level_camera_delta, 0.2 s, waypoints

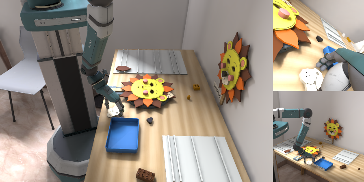R -110 680 702, 2 100 -3, 80 -3 -60, 72, tips 15 4 124, 24 90 125, 6 91 125. Base. Camera 695, 0 62 78, 100 0 0

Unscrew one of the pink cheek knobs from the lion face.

R500499500500500500503t500498500i500502500m500500500 B500500500
